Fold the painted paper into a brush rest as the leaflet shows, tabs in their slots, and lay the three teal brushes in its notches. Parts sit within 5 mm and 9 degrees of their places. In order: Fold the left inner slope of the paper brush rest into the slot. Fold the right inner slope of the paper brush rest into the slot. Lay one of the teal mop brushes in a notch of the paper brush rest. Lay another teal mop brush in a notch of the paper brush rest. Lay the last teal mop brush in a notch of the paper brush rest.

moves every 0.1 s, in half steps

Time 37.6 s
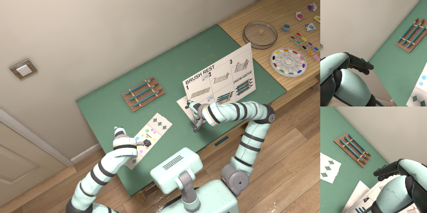C563 R532760363500600500453500588081t513490603i518589604m503590605e605753358 L460745331500600500547500412080t513510603i518411604m503410605e425740266

R501496498 L501496498
R501490496 L502490494e503492497
R504476493502500501500e507476489 L504476491502500501500e508470479
R505458489e513456481 L505458489e512450470
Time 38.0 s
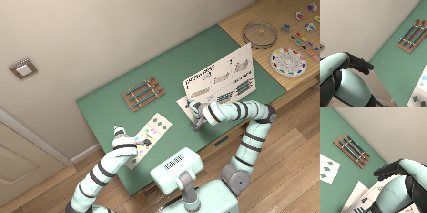C563 R532756363500600500453500588081t513490603i518589604m503590605e606750357 L461742330500600500547501412080t513510603i518411604m503410605e426737264

R506446487502500501500e511446480 L506446487e516440471
R502442492502500501500e507444481 L504442493502500501500e516440477
R500450500e506448485 L500450500e512446485
R499456504e508452486 L498458501e509450488
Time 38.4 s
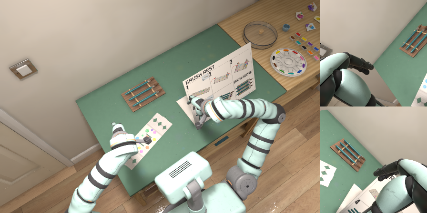C563 R533744361500600501453499588081t513490603i518589604m503590605e608738352 L461730329500600501548501412080t513510603i518411604m503410605e430723257

R499460502e507454487 L498460499e507454489
R501462498e507454487 L501460498e506454491
R499462498e506454487 L501462498e506454491
R498460499e503454488 L500460500500500500500e508456494
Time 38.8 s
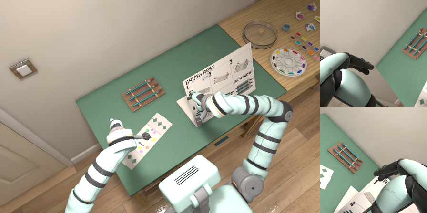C563 R532736362500600501453499588081t513490603i518589604m503590605e610727348 L461721329500600501547501412080t513510603i518411604m503410605e432712254

R499464502e503456490 L498464501e507458496
R499468504498500499500e504458491 L497470503e505460495
R497478503e504462493 L497478505498500499500e501464496
R497492503e502480499 L497492505e499480502
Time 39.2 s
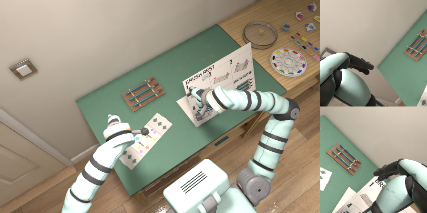C563 R532730363500600500453500588081t513490603i518589604m503590605e611717346 L461716330500600500547500412080t513510603i518411604m503410605e434703252

R498498501500500500500 L498500501
hold
hold
hold
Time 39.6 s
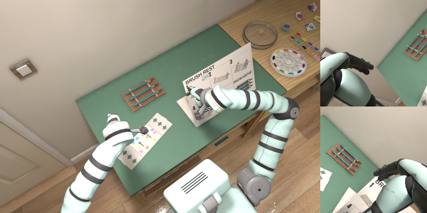C563 R531731364500600500453500588081t513490603i518589604m503590605e611716346 L460717331500600500547500412080t513510603i518411604m503410605e433702252

R504494493
Rm500497500
Ri498500500m500480498
Ri496500500m500457483
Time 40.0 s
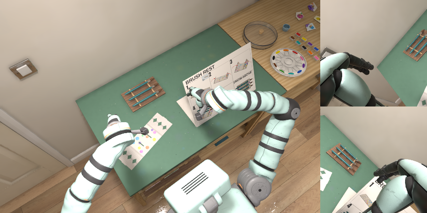C563 R532731363500600500453500588081t513490603i517589604m503578605e612716346 L460717331500600500547500412080t513510603i518411604m503410605e433702252

Ri495500500m502452463
R501496498m502469462
Rm502487475
hold
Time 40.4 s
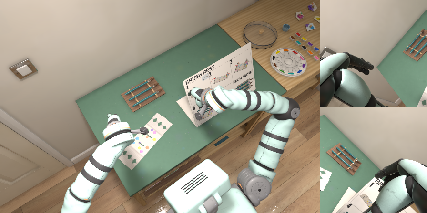C563 R532731363500600500453500588060t513490603i513587604m505537566e612716346 L460717331500600500547500412080t513510603i518411604m503410605e433702252

Rm500499495
Rt500501501i500498501 L501498498
Rt500507501i500493500 L503514503500506500500
Rt500510499i500488493 L506536508500514500500
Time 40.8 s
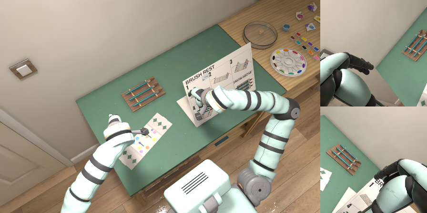C563 R532731363500600500453500588055t513492604i513582605m505537562e612716346 L461719331500600500544500410080t513510603i518411604m503410605e433703253

Rt500512494i500488489 L508562517502524501500
Ri500489487 L512584524502532499500
Ri500497494 L513600528501538498500
Rt497499492i500497496 L515608529500540500500
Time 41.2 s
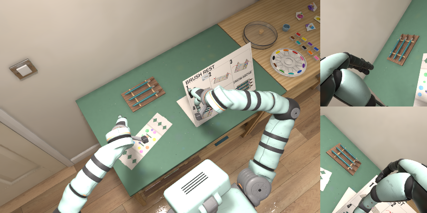C563 R532731363500600500453500588033t513508607i513570593m505537562e612716346 L463740338500600500521500402080t513510603i518411604m503410605e425713256

Rt499497490 L517612531502542501500
Rt499500487 L517614531502542499500
Rt499502493 L517614531502542499500
Rt500504495 L517612531502542499500
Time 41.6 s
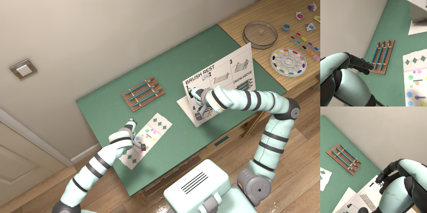C563 R532731363500600500453500588032t513508593i513568591m505537562e612716346 L467765345500600501489501401080t513510603i518411604m503410605e418729263

Rt500503500i501496499 L517614531501542498500
Rt500499501i500499500 L514614533501542498500
Rt500501499i500501500 L516614533502544499500e497586534
L517614531502542501500e507582537
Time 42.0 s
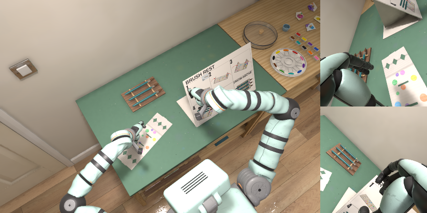C563 R532731363500600500453500588030t513510592i513567591m505537562e612716346 L471791353501600501457502410080t513510603i518411604m503410605e417747270

Ri500501500 L515606529502538501500
L514594526502536499500
L511576521502528499500
L507554514502520501500
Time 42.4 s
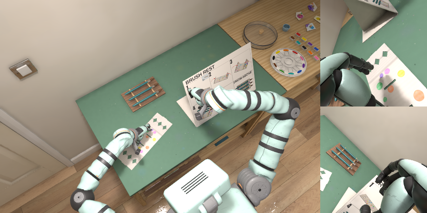C563 R532731363500600500453500588029t513511591i513568591m505537562e612716346 L473810358502600502437503422080t513510603i518411604m503410605e420763277

L504528507
L504508501502504501500
hold
hold
hold
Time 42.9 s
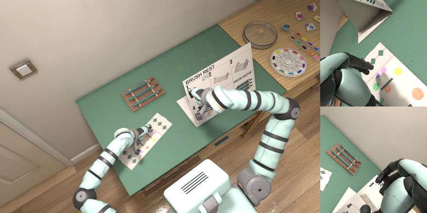C563 R532731363500600500453500588029t513511591i513568591m505537562e612716346 L474813359502600503434503425080t513510603i518411604m503410605e421766278

hold
L499496498
R501494496 L499492496
hold
hold
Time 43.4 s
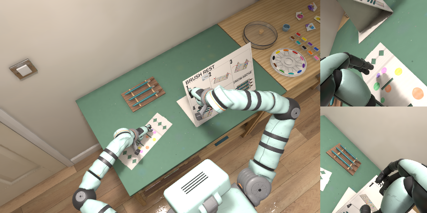C563 R532731363500600500453500588029t513511591i513568591m505537562e612716346 L473812359502600503434503425080t513510603i518411604m503410605e420765277

hold
L500516500
L500536500
L498542499
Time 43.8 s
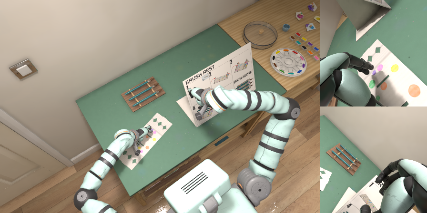C563 R532731363500600500453500588029t513511591i513568591m505537562e612716346 L473818359502600502434503425080t513510603i518411604m503410605e421768278

L499538498
L501528496
L502516494500502500500
R501496496 L508508484500510500500
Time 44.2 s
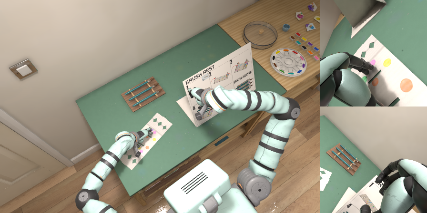C563 R532731363500600500453500588029t513511591i513568591m505537562e612716346 L473823359502600503433503426080t512510603i518411604m503410605e421772277

L516506471500520500500
L520506462500526500500
L524504457498530499500t503500500
L525504453498532499500t504500500
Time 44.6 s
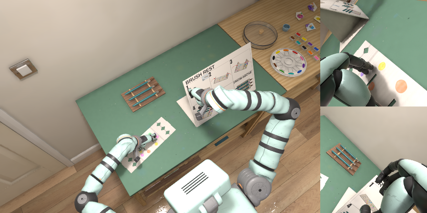C563 R532731363500600500453500588029t513511591i513568591m505537562e612716346 L478823351502600503420503441080t510511603i518411604m502409605e420773275

L527506453498532499500t505500501m502502501
L527506453498532499500
L526504455498530499500t505499501
L520502462498524499500t505498501m502503501
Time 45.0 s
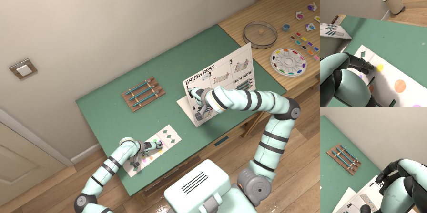C563 R532731363500600500453500588029t513511591i513568591m505537562e612716346 L483823342503600502409504460080t512512603i518411604m503409605e419775274

L516496471498518501500m502503501
L508478484498512501500m502503501
L504458493
L501452496t499499500m500499500e497468505
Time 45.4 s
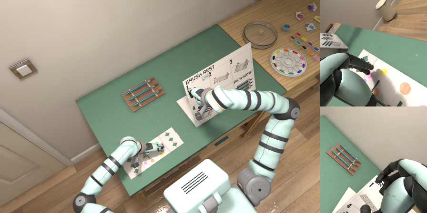C563 R532731363500600500453500588029t513511591i513568591m505537562e612716346 L485817339502600501406503466080t516510604i518411604m505412606e419773274

L501458498t497500500m499498500
L501476498
hold
Lm499500499
hold
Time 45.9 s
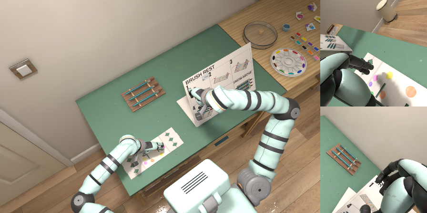C563 R532731363500600500453500588029t513511591i513568591m505537562e612716346 L485813339502600501406503466080t513510603i518411604m504411605e418769274

L501500498500498500500
L497514505499490502500
L491528510499484504500
L491534510499484504500
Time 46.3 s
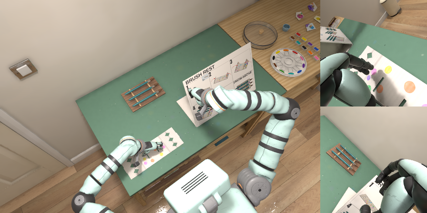C563 R532731363500600500453500588029t513511591i513568591m505537562e612716346 L483818341501600500409501459080t513510603i518411604m503411605e419770274

L494534509499486504500
L497526503
L501514498501502502500
L504508493500510500500
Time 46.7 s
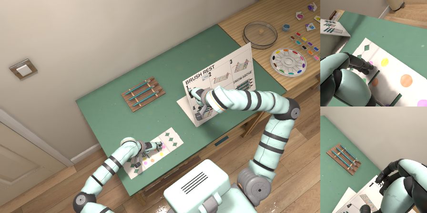C563 R532730363500600500453500588029t513511591i513568591m505537562e612716346 L483822342499600501410500456080t513510603i518411604m502411604e419772274

L506506491500514500500m501500501
L507506489499518502500
L506504487497520503500
L506504487497520503500m503501502
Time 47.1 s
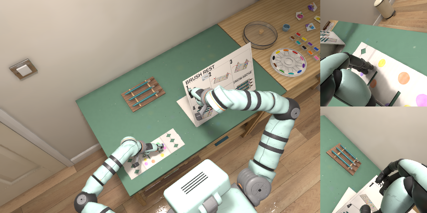C563 R532731363500600500453500588029t513511591i513568591m505537562e612716346 L484823341500600501405500468080t513510603i518411604m502408604e420774275

L507504487497518503500m503502502
L507504487499518504500m503503502
L505506489499516504500m503504502
L503506490497510503500m503505502
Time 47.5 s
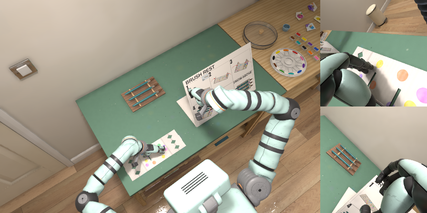C563 R532731363500600500453500588029t513511591i513568591m505537562e612716346 L485823339500600501402501478080t513510603i518411604m503407605e421774276

L502506494497506503500m503506502
Lm503507502
Lm503508502
L502506494
L509506482m503508502
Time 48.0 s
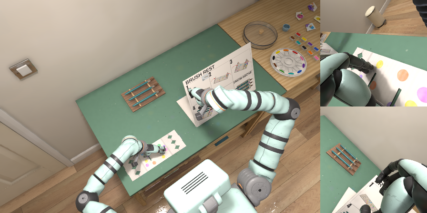C563 R532731363500600500453500588029t513511591i513568591m505537562e612716346 L485823339501600501402501479080t513510603i518411604m503408605e421775276

L514506471m503508502
L514502471m503508502
L513494474
L506476485
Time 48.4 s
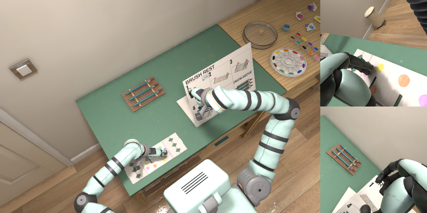C563 R532731363500600500453500588029t513511591i513568591m505537562e612716346 L488822334500600501402500479080t513510603i518411604m505414606e419774274

L502456492m501502500
L501452496m498496499
L502460499m498494499
L501476498m498495499
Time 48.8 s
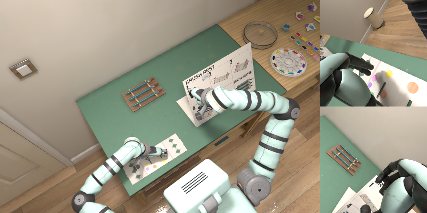C563 R532730363500600500453500588029t513511591i513568591m505537562e612716346 L488813333499600500402499480080t513510603i518411604m505413606e419768275

hold
hold
hold
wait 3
L501500498
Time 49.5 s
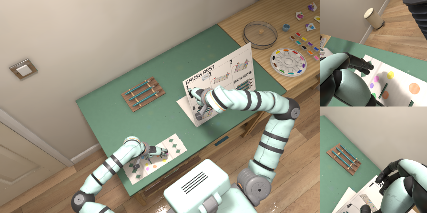C563 R532731363500600500453500588029t513511591i513568591m505537562e612716346 L488813333499600500402499480080t513510603i518411604m504411606e419768275

hold
hold
hold
R499498496
R496502493498498501500
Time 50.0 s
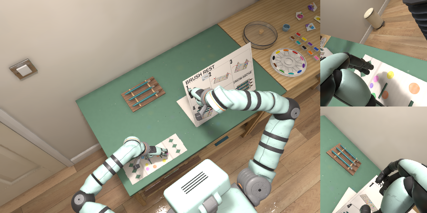C563 R532731363500600500452500588029t513511591i513568591m505537562e611716346 L488813333499600500402499480080t513510603i518411604m504411606e419768275

R490508489491498504500
R484514483486496507500e494506507
R478520475479494509500e497506505
R472526466472494513500e496510509
